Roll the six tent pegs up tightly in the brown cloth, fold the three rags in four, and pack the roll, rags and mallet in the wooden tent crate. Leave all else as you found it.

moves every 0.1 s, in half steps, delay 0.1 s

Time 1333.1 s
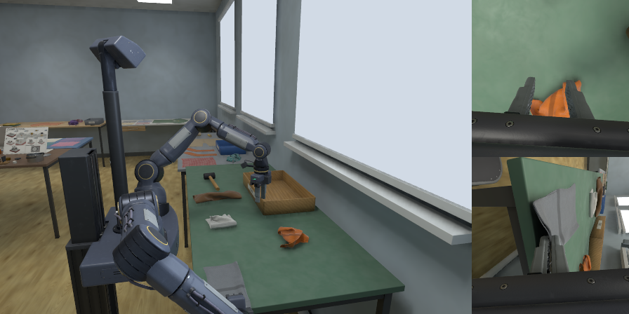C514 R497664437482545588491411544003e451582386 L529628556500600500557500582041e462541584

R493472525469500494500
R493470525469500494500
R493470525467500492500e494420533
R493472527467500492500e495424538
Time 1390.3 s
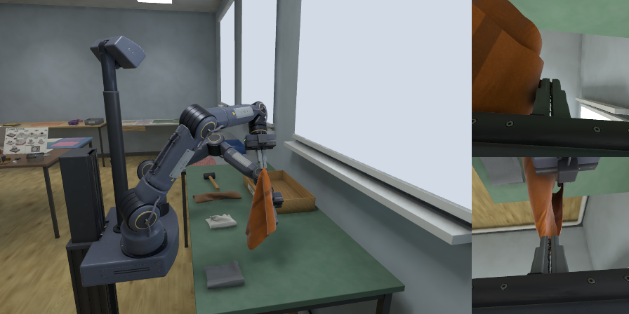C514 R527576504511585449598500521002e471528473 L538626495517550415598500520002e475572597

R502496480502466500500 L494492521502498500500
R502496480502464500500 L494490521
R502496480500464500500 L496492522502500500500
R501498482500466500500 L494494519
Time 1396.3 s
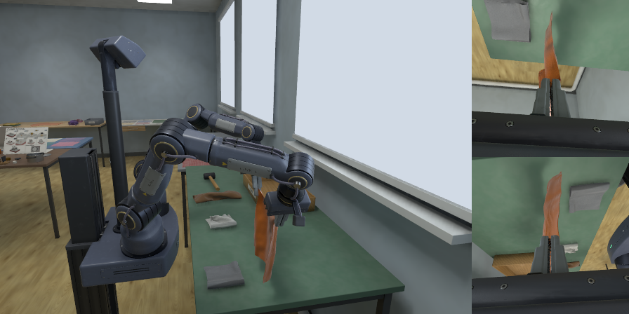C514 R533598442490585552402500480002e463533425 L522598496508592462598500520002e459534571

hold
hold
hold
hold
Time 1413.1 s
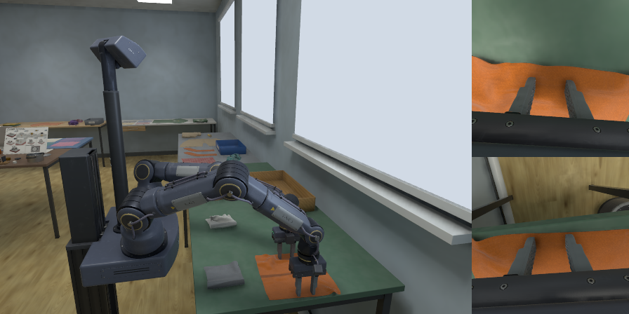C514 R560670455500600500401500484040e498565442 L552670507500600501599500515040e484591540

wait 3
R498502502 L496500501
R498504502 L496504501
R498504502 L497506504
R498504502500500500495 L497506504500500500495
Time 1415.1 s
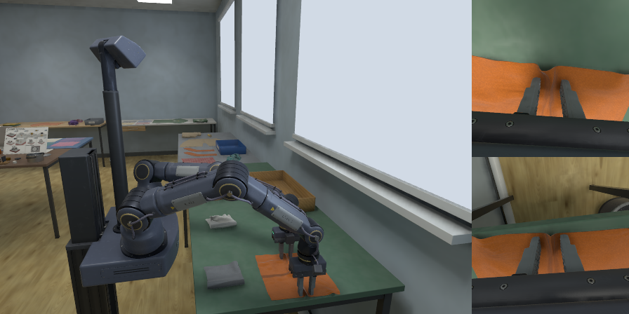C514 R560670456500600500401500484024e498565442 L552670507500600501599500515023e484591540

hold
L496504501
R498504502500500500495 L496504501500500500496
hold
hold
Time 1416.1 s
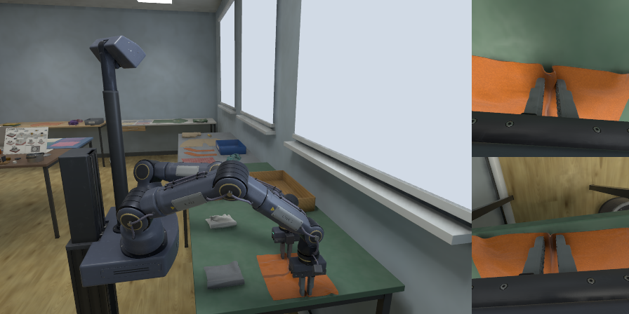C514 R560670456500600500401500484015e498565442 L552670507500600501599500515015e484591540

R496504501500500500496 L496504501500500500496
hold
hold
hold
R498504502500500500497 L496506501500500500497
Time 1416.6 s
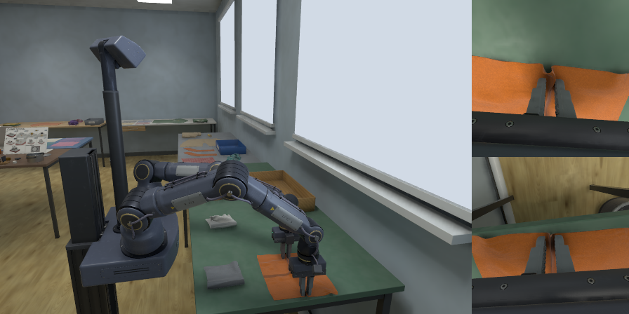C514 R560670456500600500401500484012e498565442 L552670507500600501599500515012e484591540

R498504502500500500497 L496506501500500500505
L496504501500500500490
hold
R498504502500500500497 L496504501500500500505
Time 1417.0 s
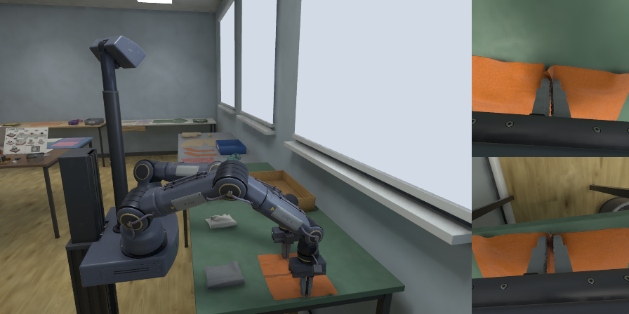C514 R560670456500600500401500484008e498565442 L552670507500600501599500515002e484591540

hold
R498502502500500500504
hold
R498504502500500500495 L496506501500500500495
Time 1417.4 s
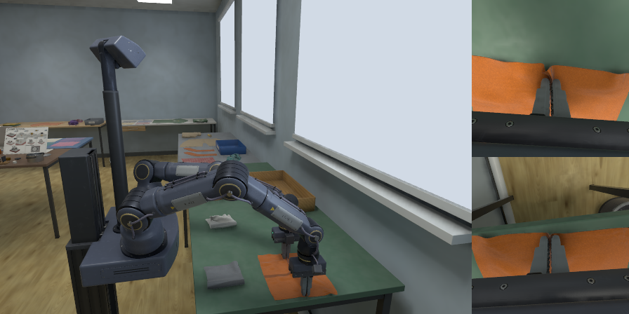C514 R560670456500600500401500484003e498565442 L552670507500600501599500515004e484591540

hold
L496504501
hold
hold
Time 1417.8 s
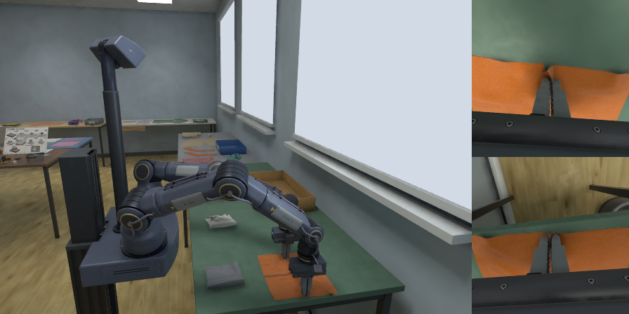C514 R560670456500600500401500484002e498565442 L552670507500600501599499515002e484591540

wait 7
R496486499 L495488503498500502500
R496468499 L495470505
R496454499500498500500 L495456503
R494454499 L492454501498498500500
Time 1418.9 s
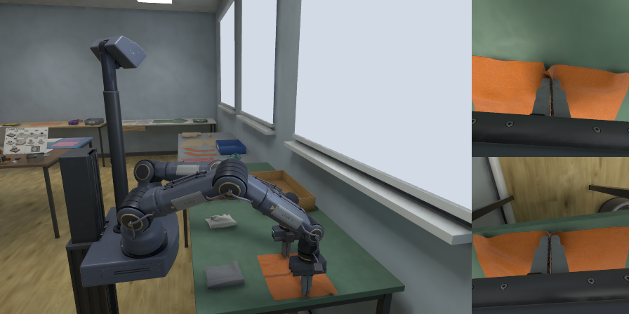C514 R560668455500600500401500484002e497563442 L552668507500600500599500515002e484589541

R495456493 L489456496
R494458491 L489458494
R494458491500498500500 L489458492
R492458490 L487458492500498500500
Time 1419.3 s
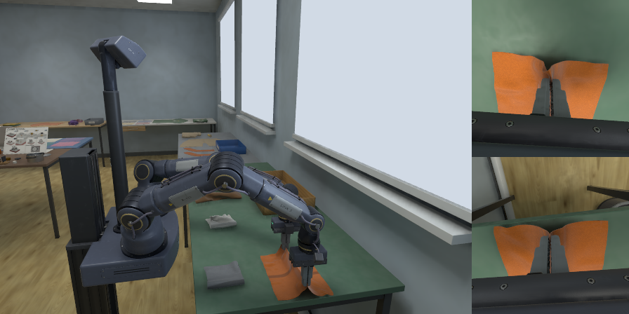C514 R559659454500600500401500484002e494557441 L551659506500600499599500516002e483581542

R492458490500498500500 L487458494
R492456488 L487458492500498500500
R490460486500498500500 L486460487500498498500
R489464482500498498500 L485464483501498496500
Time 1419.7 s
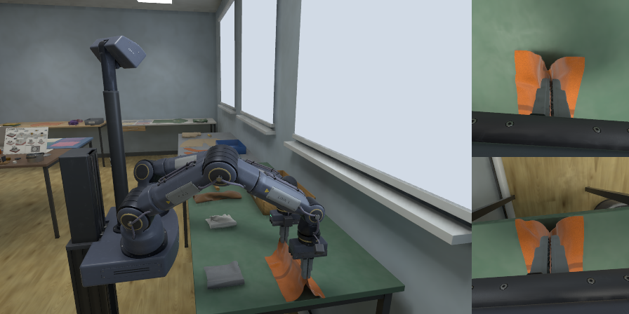C514 R558650451500600500402500482002e490552439 L549650504500600499599500517002e481575542

R488466479501498496500 L485466483501498496500
R488464477501498494500 L483464481501498496500
R488464477501498494500 L483464481501498496500
R487466481 L485468483501498496500
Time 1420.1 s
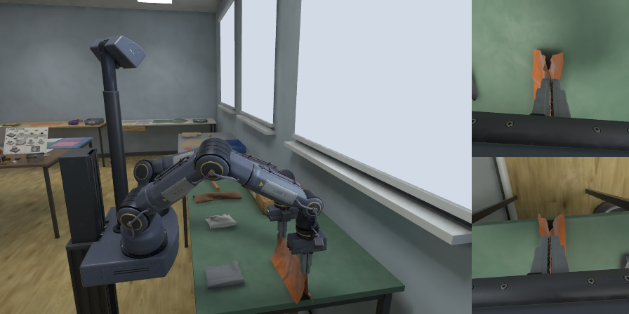C514 R556643447503600501402503481002e486547436 L546643500502600500598498519002e479568541

R492478488 L489480492
L494492499
hold
hold
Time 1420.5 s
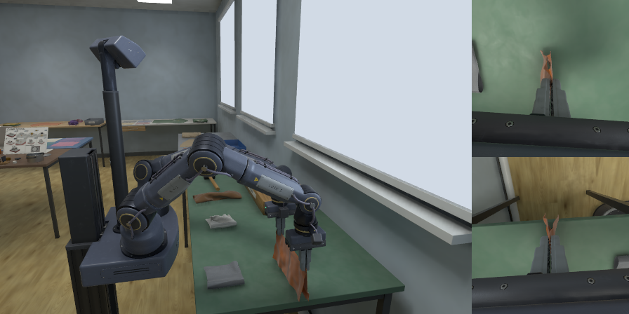C514 R555638444504600501402504480002e483544435 L544638497504600500598496520002e477565541

hold
hold
hold
hold
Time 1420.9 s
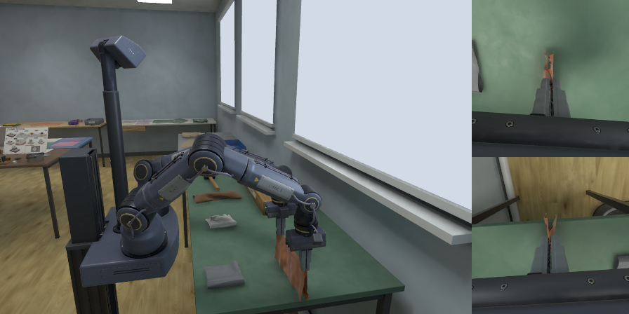C514 R555638444504600501402504480002e483544435 L544638497504600500598496520002e477565540

hold
hold
hold
hold
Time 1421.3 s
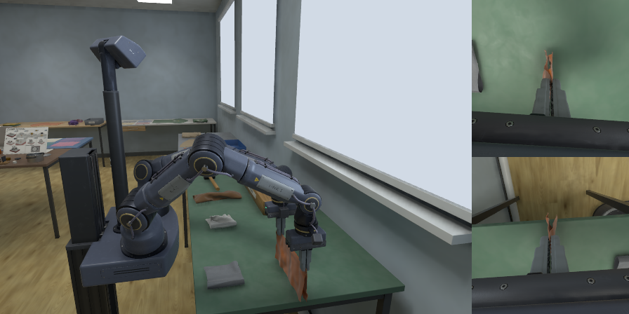C514 R555638444504600501402504480002e483544435 L544638497504600500598496520002e477565540

hold
hold
hold
hold
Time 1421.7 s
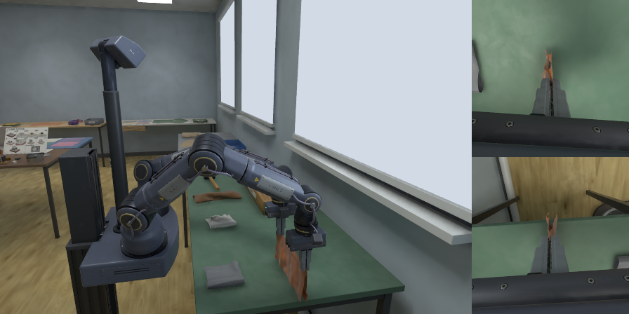C514 R555638444504600501402504480002e483544435 L544638497504600500598496520002e477565540

hold
hold
hold
R492508499499500492500 L492510499501500494500
R487520496501500486500 L487522496503500486500
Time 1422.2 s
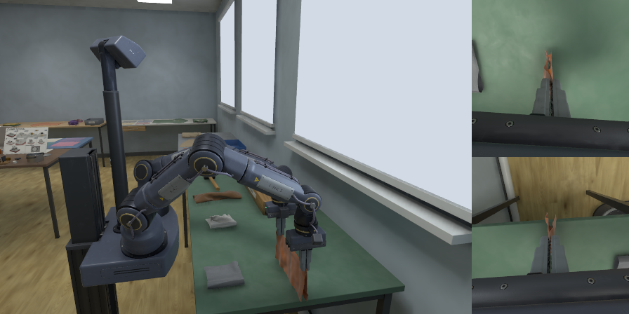C514 R555638444504600501402504480002e483544435 L544638497504600500598496520002e477565540

R481524494503500484500 L481524494505500485500
R478522496503500484500 L479520494505500485500
R476518496503500482500 L476518496503500484500
R474514497503498482500 L474516497503500484500
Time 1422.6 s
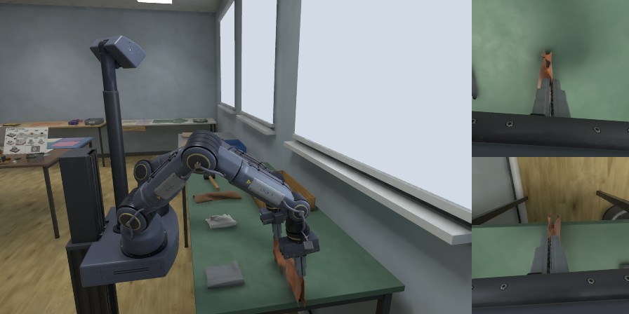C514 R552643443514599503403515481002e478541432 L541644496514599503597486519002e475559540

R474514497503500484500 L474514497503500482500
R474518495503500484500 L474516497503500482500
R476520496503500484500 L476520498503500484500
R478520496503500484500 L478520498503500484500
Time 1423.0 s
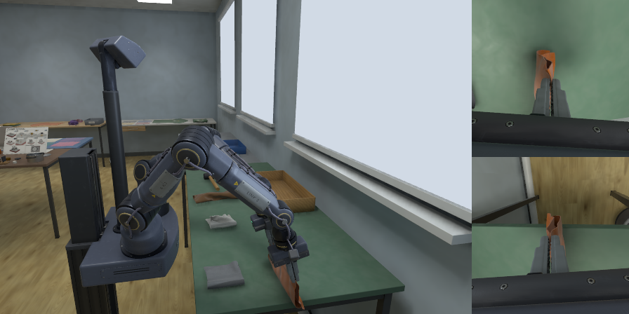C514 R547647442526596505406527481002e473538429 L536647495526596505595473519002e470552538

R478520498503500484500 L478520498503500484500
R476520498503500482500 L476522498503500484500
R478520496503500482500 L478522498503500484500
R478522496503500484500 L478520498503500482500
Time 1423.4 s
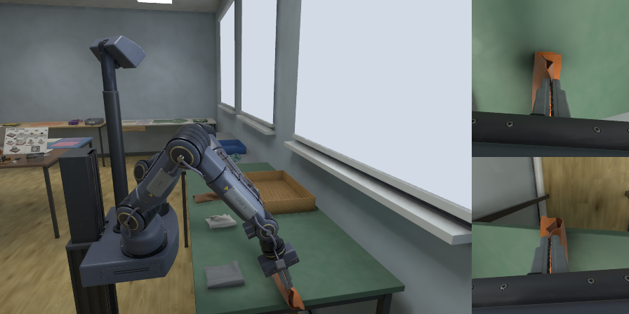C514 R542652441538592507409538481002e471537428 L532652494537593507591462518002e466549533

R478522496503500484500 L478520498505500483500
R478520498503500482500 L478522498505500483500
R480520498503500482500 L478522498503500484500
R480522498503500482500 L478522498503500484500
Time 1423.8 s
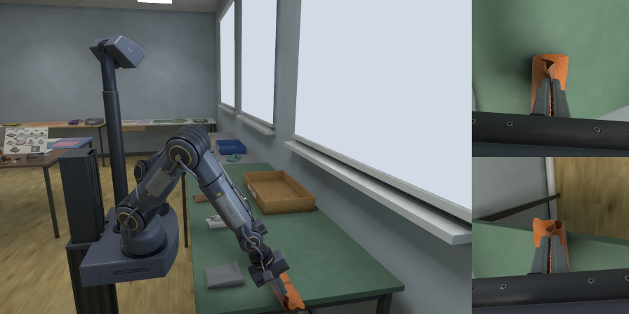C514 R538657440548587510415549483002e471538428 L528657493548587510585451517002e459548522

R478520498503500484500 L478520498503500482500e457518437
R476518496503500484500 L476520496503500482500e449522432
R476518496503500484500 L476518498503498484500e442528428
R476518496503500484500 L476518498505498485500e438536428
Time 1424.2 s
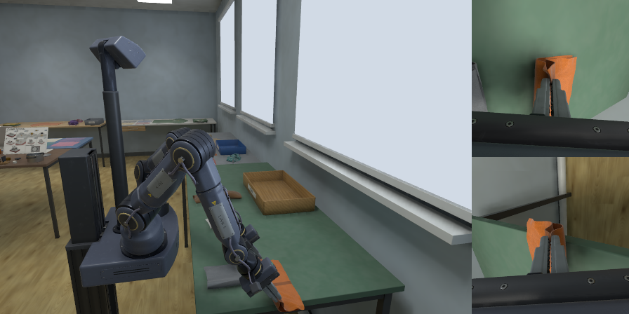C514 R534662439558580512421560484002e474540427 L523662492558580511579441515002e449551508

R476520498503500484500 L476520498505500485500e439540434
R476518498503500486500 L476518498503500486500e441540442
R484510499 L486510499e467524470
R494502501
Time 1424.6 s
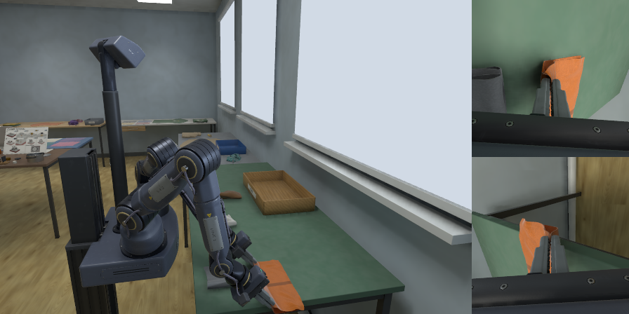C514 R529666438567573513428568485002e478546424 L519666491566574514572432514002e436559494

hold
L498498502
hold
hold
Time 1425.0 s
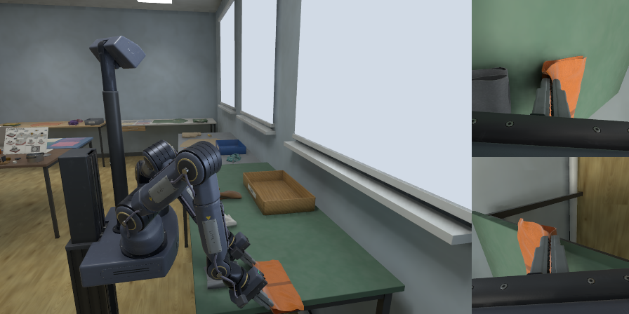C514 R529667438567573513429569485002e478547424 L518667491567573514572432514002e434560493

hold
R498498502500502500510 L498498502500500500510
R498496502500500500507 L498498502500500500508
R498496502500500500514 L498496502500500500514
R498496500
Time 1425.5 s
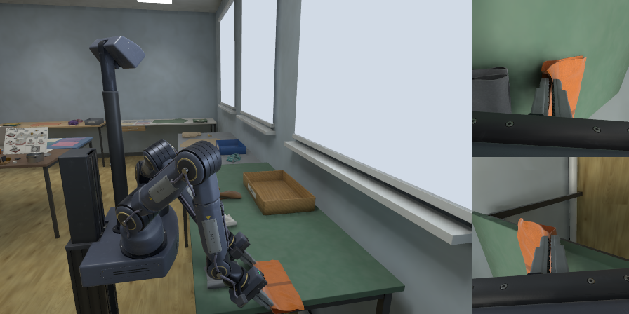C514 R529666438567573513429568485003e478546424 L518667491567573514572432514011e434560493

R498494502 L498496502
L498496502
hold
R492492501 L492490501
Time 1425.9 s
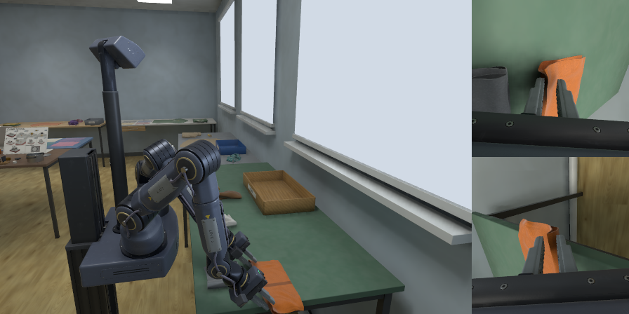C514 R529666438567573513428568486016e477546424 L518666491567573514572432514016e435559494

R486484499 L484484499
R482480499 L482480499
R482480499 L482482499
R482482497 L482482499
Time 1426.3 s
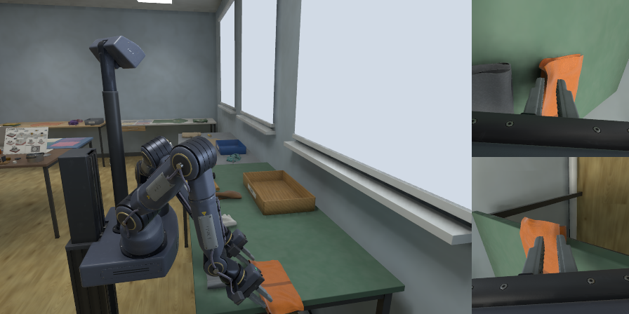C514 R526663438567573513429568486016e475543424 L516663491567573514572432514016e433557494

R484484497 L484482497
R488488500 L490488498
hold
hold
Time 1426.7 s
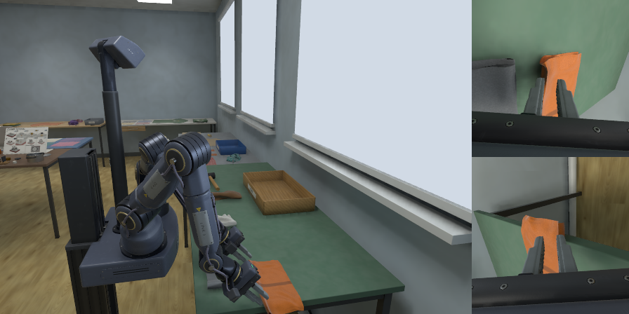C514 R523660437567573513428568486016e472541423 L513661490567573514572432514016e431554495

hold
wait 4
R500492498511498508506 L491486515495502507504
R504486491521498520509 L485474528491504517508
R503486484522502522500 L484468534488504520500
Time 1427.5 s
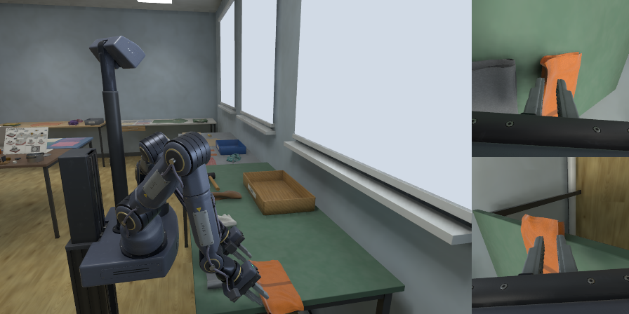C514 R524660437566574516427567487016e470540422 L513660491565575513573433514016e431552497

R503492486521506520500e459506456 L484472530490504519500
R502496488521510518500e480508474 L482474529490504519504
R504498491521514516500e500502498 L482470531490504519500
R505500493523516518500e518500515 L481468535489502518500
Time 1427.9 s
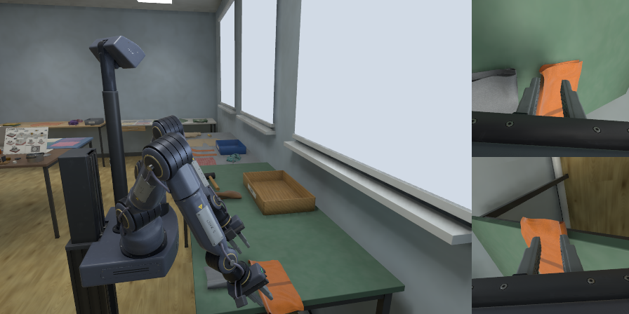C514 R525658434555579526418557500025e461540414 L510654497554584505582446517028e440539514

R505502497525516519500 L481470537490498519500
R503500494527516521503 L481474537491490517504
R501500492527518521500 L481478539494484513500
R503500492525518521500 L478480541494480511500
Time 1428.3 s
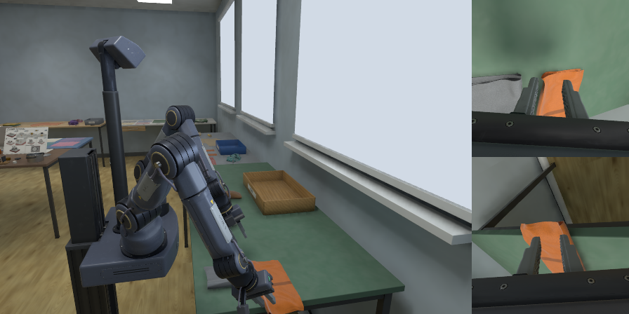C514 R527659432547581535412543519025e466540418 L506648505543590499588458522032e447530535

R503500492525518519500 L478480541494478511500
R505500495525516519500 L480482543494480511500
R505498495525516519500 L480482543494480511500
R505498495525518521500 L480482543494478511504
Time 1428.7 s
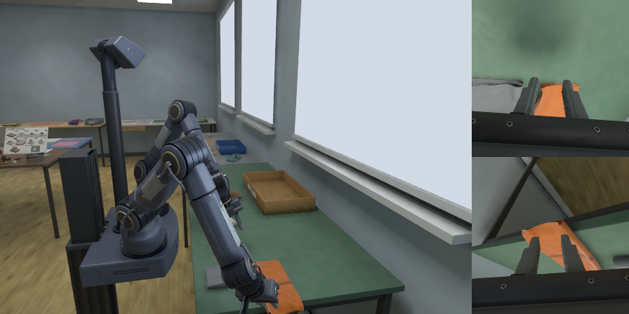C514 R528659430540580544410525537028e471543420 L502644513536593501587466536032e446527546

R505498493523518518500 L480480541494478511500
R507498493525516519503 L480480541494480511505
R507498493525516519500 L480480541494480511500
R507498493525518519500 L480482541494478511504
